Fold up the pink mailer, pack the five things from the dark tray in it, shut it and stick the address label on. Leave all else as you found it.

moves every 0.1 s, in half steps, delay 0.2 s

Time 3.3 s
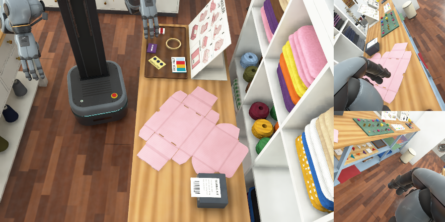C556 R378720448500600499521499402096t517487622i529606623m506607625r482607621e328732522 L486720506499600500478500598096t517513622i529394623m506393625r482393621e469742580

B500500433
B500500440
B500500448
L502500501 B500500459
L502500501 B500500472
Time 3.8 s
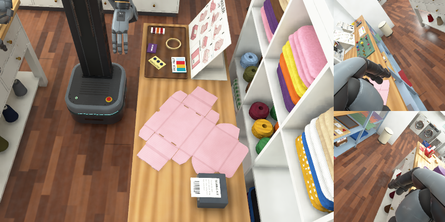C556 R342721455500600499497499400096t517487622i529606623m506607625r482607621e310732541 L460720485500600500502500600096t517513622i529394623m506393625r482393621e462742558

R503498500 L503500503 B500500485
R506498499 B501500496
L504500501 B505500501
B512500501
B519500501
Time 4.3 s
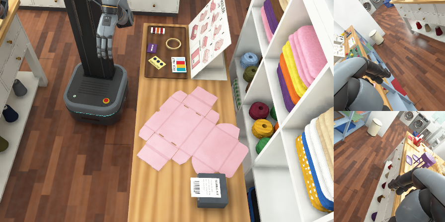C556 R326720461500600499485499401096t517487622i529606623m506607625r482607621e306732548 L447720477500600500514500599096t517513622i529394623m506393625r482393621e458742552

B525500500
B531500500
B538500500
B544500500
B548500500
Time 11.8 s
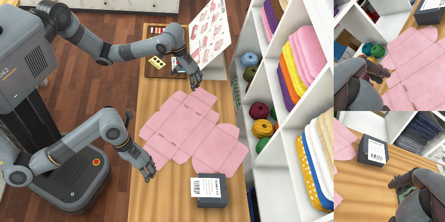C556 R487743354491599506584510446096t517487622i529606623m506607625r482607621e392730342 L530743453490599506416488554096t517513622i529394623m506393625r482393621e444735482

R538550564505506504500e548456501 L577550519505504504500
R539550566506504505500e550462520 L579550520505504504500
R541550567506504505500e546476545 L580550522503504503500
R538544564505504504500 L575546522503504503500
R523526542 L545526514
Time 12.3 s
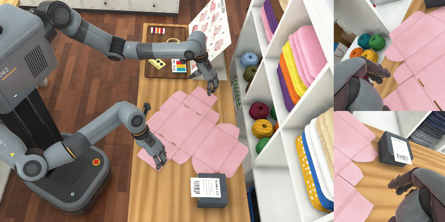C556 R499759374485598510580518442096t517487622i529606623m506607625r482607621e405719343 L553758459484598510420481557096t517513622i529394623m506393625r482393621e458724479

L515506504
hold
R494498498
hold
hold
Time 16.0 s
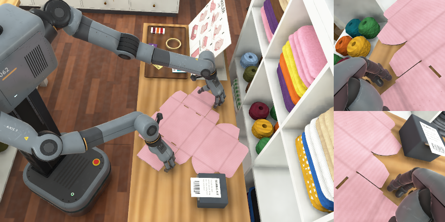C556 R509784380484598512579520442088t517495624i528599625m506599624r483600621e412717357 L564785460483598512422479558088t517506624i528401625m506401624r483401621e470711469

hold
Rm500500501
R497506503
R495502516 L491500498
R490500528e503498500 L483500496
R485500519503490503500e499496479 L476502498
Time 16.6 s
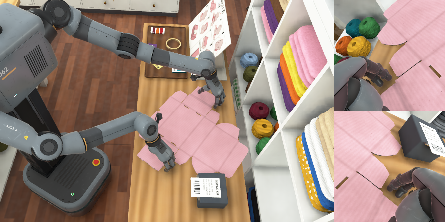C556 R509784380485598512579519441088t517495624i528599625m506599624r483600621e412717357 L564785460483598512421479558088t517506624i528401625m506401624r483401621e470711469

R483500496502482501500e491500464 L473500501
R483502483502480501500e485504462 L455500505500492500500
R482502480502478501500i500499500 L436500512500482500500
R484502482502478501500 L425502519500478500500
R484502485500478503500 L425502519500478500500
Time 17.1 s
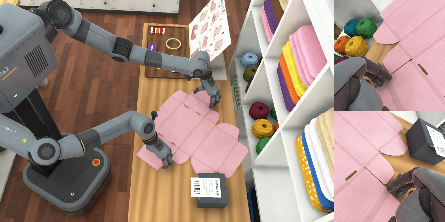C556 R505784382483598510584520450088t517495624i528600625m506599625r483600621e410717351 L557785460483598512420480557088t517506624i528401625m506401624r483401621e460723475

R485502483500478503500 L425504516500478503500
R485502483502480501500 L425502513500478503500
R487502484502480501500 L424500511499478502500
R487502487502478501500i500499501 L421502508499478502500
R487502487500480500500e484506482 L422502507502480501500
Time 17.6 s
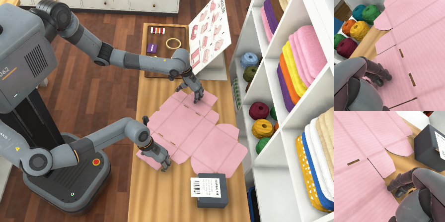C556 R501784377481598507593520469088t517495624i528599624m506599625r483600621e406718343 L536785465481598508410480539088t517506624i528401625m506401624r483401621e438738482

R486504489500480500500 L422502507502480501500e422524491
R486502489500478503500 L422502504499478502500e423516497
R486502489500480503500i500497501 L422502501499478502500e424506521
R482502490502482501500 L420502500500478503500e426496540
R475502493499486502500i500496501 L420504500500480503500e427494533
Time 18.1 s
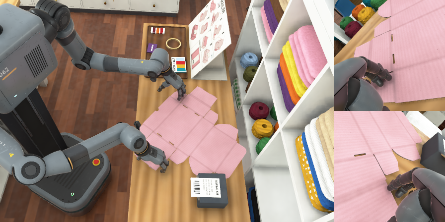C556 R498784374480598502597520488089t517495624i529601625m506600625r483600621e402718337 L515785467481598504404480520088t517506624i528401625m506401624r483401621e415745483

R466502491499492502500i500496500 L426502496500482500500e432490533
R460504488 L431502493499486502500e439488525
R472502490i500497500 L441502490e449490512
L452502489500498503500e460488514
L474502494e480490515
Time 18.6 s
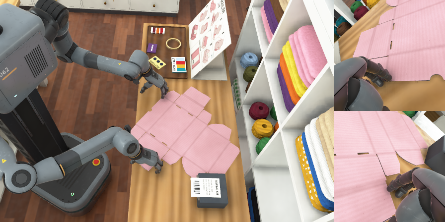C556 R491784372480598500598520499087t517495624i528598625m506599625r483600621e396719330 L494785466480598500402480502088t517506624i528401625m506401624r483401621e396743491

R502502501i500499500 L493502499e494496508
hold
Rm500500499 L501500498500500500500
Ri500501500m500501499
R499502502502502501500 L503496500
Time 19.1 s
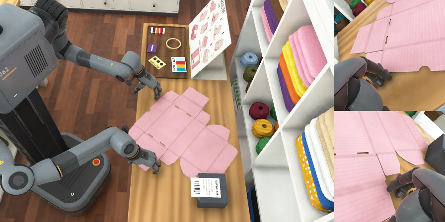C556 R489784371480598500598520499087t517495624i528597625m506599625r483600621e395719329 L488785465479598500402479501088t517506624i528401625m506401624r483401621e390741494

R502500504502514501500 L521472499500506500500
R505498509499526502500i500501500m500500501 L547450497500514500500
R508496512499530502500 L576462492500522500500
R510496510500532500500 L598486490500528500500
R510496510500532500500 L608496490500532500500
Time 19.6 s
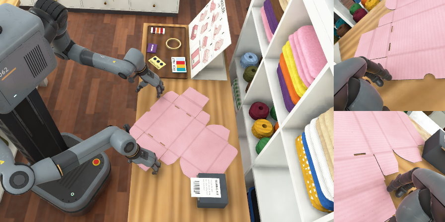C556 R489784372479598502597521489088t517495624i528598625m506600624r483600621e396720331 L493780464480598501402480506088t517506624i528401625m506401624r483401621e396742495

R508496509500530500500 L608498490500532500500
R507496511500530500500 L607498489500530500500
R508496512498532499500 L607498489501530498500
R511496509497532500500 L607498489500530497500
R512496510500530500500 L607500489500530497500
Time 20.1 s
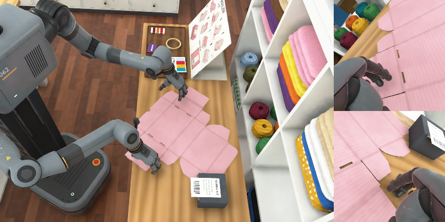C556 R492783375481598509590521461088t517495624i528599625m506599625r483600621e398723338 L521778461479598507408478533088t517506624i528401625m506401624r483401621e427739494

R511500509500522500500 L607504489500530497500
R508506509500514500500 L600506488500530497500
R506512508500508500500 L563516492500518497500
R505514507 L527528496
L506538499501502498500
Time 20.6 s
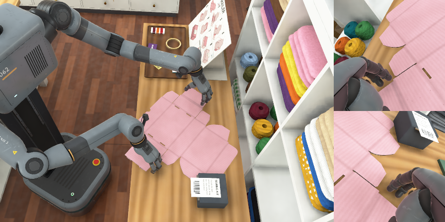C556 R495783378484598513578521441088t517495624i528599625m506599625r483600621e402723345 L550779458483598512421479558088t517506624i528401625m506401624r483401621e454726486

Rm500501500 L500536500
R499506502 L501522498
hold
L500502500
hold
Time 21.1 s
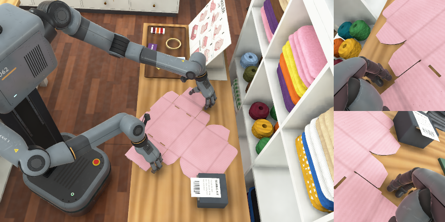C556 R496784379484598513577520439088t517495624i528599625m506599624r483600621e402723347 L553786458484598513423479561088t517506624i528401625m506401624r483401621e458723482

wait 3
L500504500
hold
Lm500500501
hold
hold
L500508500
Rm500500501 L500512500
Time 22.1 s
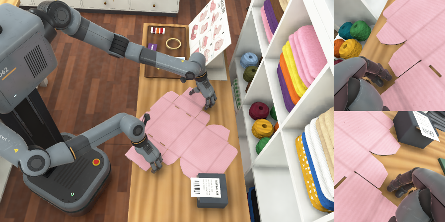C556 R495784379485598513577520439088t517495624i528599625m506599624r483600621e403724347 L554786458484598513423480561088t517506624i528401625m506401625r483401621e458724482

hold
L499510502500500503500
hold
Lm500498500
R500506503 L496510502
R498504519 L483508499
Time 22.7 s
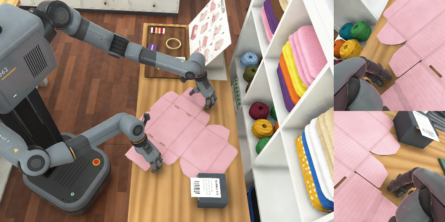C556 R495784379485598512577520439088t517495624i528599625m506600625r483600621e403724347 L554786458485598512423481561088t517506624i528401625m506402625r483401621e458724482

R495504535502498501500 L467504499500498503500
R495504522502490501500m500499500 L450504508500490503500
R494504498502480501500e496494479 L440506520502482504500
R494504485502476501500 L435506519502478504500
R497502482502476501500 L433506515500478503500
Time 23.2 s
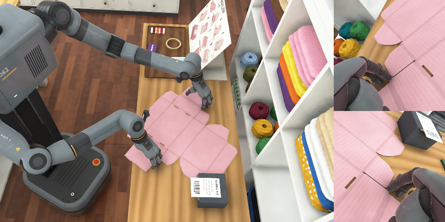C556 R495784383484598512578519441088t517495624i528599625m506600625r483600621e403724348 L548786458485598512421481558089t517506624i528401625m506399624r483401621e451728486

R500502482502478501500 L432508514499480504500m500502501
R500502484502476501500 L432508514499480504500
R501502486502476501500i500501500 L430508513500478503500m500503501
R502504488502476501500m500502500 L430508510502478504500
R501504486502476501500 L430508507501478506500
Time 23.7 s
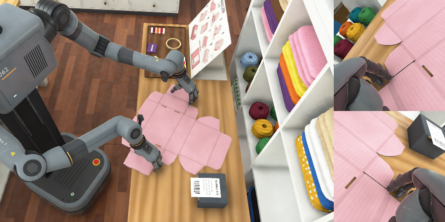C556 R494784378482598509588520457087t517495624i528598625m506598625r483600621e401722341 L532786463483598508411481542090t517506624i528401625m506398624r483401621e433737494

R502504488502476501500m500503500 L428508506501478506500m500503500
R502504488502476501500 L428510503499480504500m500503500
R502504491502476501500m500504500 L428510503499480504500m500503500
R502504491502476501500 L428508500501478506500i500501500
R501504493500478503500m500505500 L427508498501478506500
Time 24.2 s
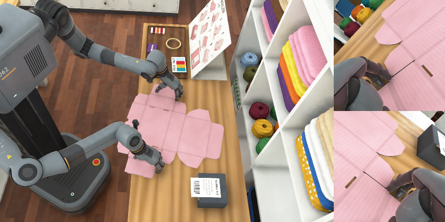C556 R494784374481598504596520479087t517495624i528599625m506597625r483600621e400720337 L512786466482598504404482520089t517506624i528400625m506401625r483401621e414741496

R497504495500480503500 L431510496499482504500i500502500
R489504494502484501500m500505500 L438510494499486504500
R478504492500490500500m500505500 L448508491
R472504493 L459508490
R479504494 L476508491
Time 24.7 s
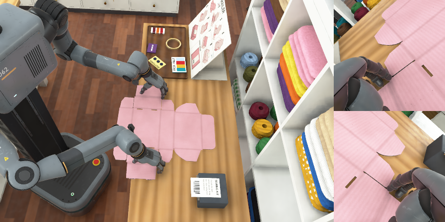C556 R494784372480598501598520497088t517495624i528599625m506600625r483600621e399719333 L494786466482598500402482502088t517506624i528401624m506401624r483401621e395742493

R491504498m500498500
Rm500496501
Rm500495501 L498510499499500504500m500502501
Lm500501501
R496504499m500495501 L497508497 B500500501
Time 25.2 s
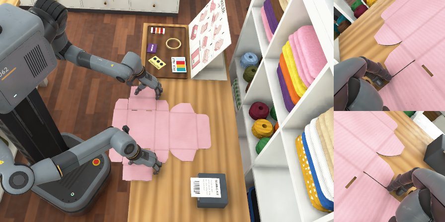C556 R490784371481598500598519498090t517495624i528599625m506604624r483600621e395720330 L489786465481598500402481501088t517506624i528401624m506401624r483401621e391741493

R497504497m500496500 L497510495 B500500502
R498504496m500496500 Li500500501 B500500505
R498504496 L498510493501502506500 B500500507
R495504496502502501500 L499510494m500501501 B500500509
R495504496 L501510493499502504500 B500500511
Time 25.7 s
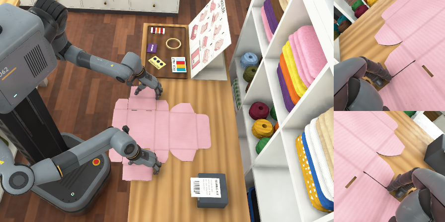C556 R490784371480598500598520499088t517495624i528599625m506599624r483600621e396719330 L489786464482598500402482501088t517506624i528401625m506401624r483401621e390742493

R495504493500502503500 L502510491499504504500 B500500513
R493502489500502503500m500501500e497494487 L503510487m500500501 B500500514
R491504485500504503500 L504510483501504506500i500500499 B500500515
R491504480502504501500m500502500 L505510478501506506500 B500500516
R488504477502504501500 L506510477499506504500 B500500518
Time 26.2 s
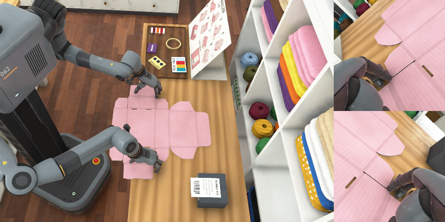C556 R491784373480598500598520500086t517495624i528599625m506597625r483600621e398719329 L488786467481598500402481499088t517506624i528402625m506402625r483401621e390742493

R488504477500504503500m500503500 L505510475499506504500 B500500519
R487504474500506503500i500500499m500503500 L506510474499506504500i500499500 B500500520
R487504471502506501500m500503500 L508510471501506506500m500500501 B500500521
R487504469502506501500m500503500 L508510468501508506500 B500500521
R485504467500506503500i500501500m500503500 L509510466499508504500 B500500522
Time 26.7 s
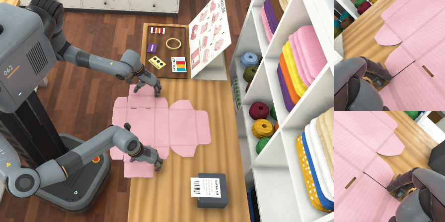C556 R491784374480598500598520501087t517495624i528598625m506598624r483600621e400719328 L488786468481598499402481498088t517506624i528402624m506401625r483401621e389743494

R484504466500508503500m500504500 L511510465500508503500 B500500523
R485504465500508503500 L511510465500508503500 B500500524
R483504463500508503500m500504501 L511510465499508504500m500499500 B500500524
R483504461500508503500 L512510463499508504500 B500500525
R483504461502508501500 L510510462501508506500 B500500524
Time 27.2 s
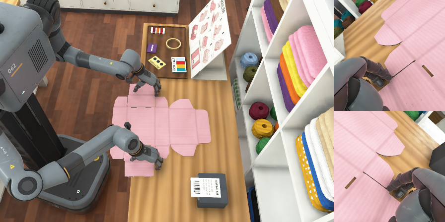C556 R492784376480598500598520502088t517495624i528599624m506599624r483600621e403719325 L487786469482598500402482498088t517506624i528401625m506401625r483401621e388745494

R482506459502508501500e476492473 L512508460501508506500 B500500524
R482506459500508503500 L512508460500510503500 B500500524
R483506458500508503500i500500501m500503500 L512508460500510503500 B500500524
R482506459500508503500 L513508462499508504500 B500500523
R482506459500508503500 L513508462499508504500m500501500 B500500523
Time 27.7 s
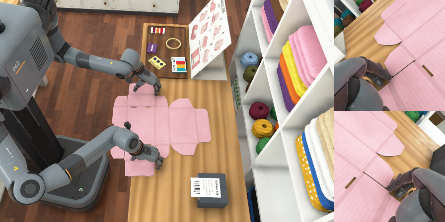C556 R492784376481598500598519502088t517495624i528599624m506599625r483600621e406718322 L487786469481598500402481497089t517506624i528401625m506400625r483401621e388746493

R482506459500510503500i500499500 L513508462500508503500 B500500522
R483506461500510503500 L512508463500508503500 B500500521
R483506461500508503500 L510508462500508503500 B500500520
R483506461500508503500m500502500 L510508462500508503500 B500500519
R485506462500508503500 L511508465500508503500 B500500518
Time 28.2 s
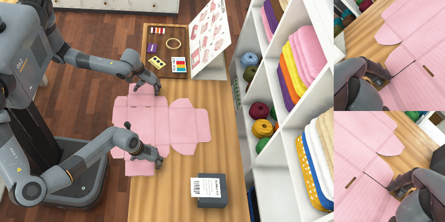C556 R492784376481598500598519502088t517495624i528599625m506600625r483600621e407716320 L487786470481598499402481497088t517506624i528401625m506401624r483401621e388747492

R486506463499508504500m500501500 L511506465499508504500m500500501 B500500516
R486506463499508504500 L509506466499508504500 B500500515
R488506464500508503500m500499500 L509508466500508503500 B500500513
R487506466500506503500 L508508468500508503500m500499501 B500500512
R488506470499506502500e487486484 L507508469 B500500510
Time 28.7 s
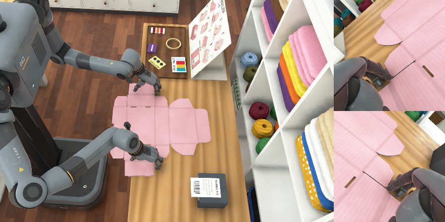C556 R492784376480598500598520502089t517495624i528599625m506601624r483600621e409714318 L488786469480598500402480497088t517506624i528401625m506402624r483401621e389747491

R490506474499506502500m500499500 L506508474497506503500m500497500 B500500509
R492504478500506503500m500499500 L505508478497506503500 B500500507
R492504481 L505508481499506504500 B500500505
R494504485500504503500m500498501 L504506483 B500500503
R494504488 L503506484499504502500m500496501 B500500502
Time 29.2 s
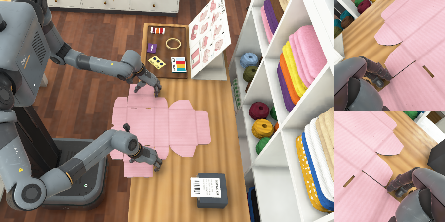C556 R491784374481598500598519501088t517495624i528599625m506600624r483600621e409712316 L488786468481598500402481498088t517506624i528401625m506403625r483401621e389747491

R496504489 L502508488m500496501
R496506492 L501508493
R496506492499502502500 L501508493499502504500
Lm500496500
hold
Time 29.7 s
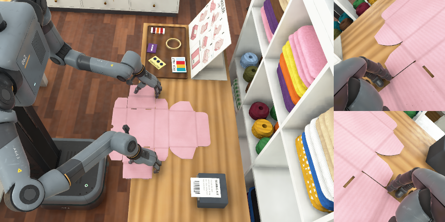C556 R490784372480598501598520500088t517495624i528599625m506599625r483600621e408711315 L488786466481598500402481500088t517506624i528401625m506402625r483401621e390747490

L501508496
L501508496m500496500
hold
L500508497
Lm500495500
R504494498500500500500 L503496500500500500500i500501500m500496500
R508460494502500501500 L507468498e514496524
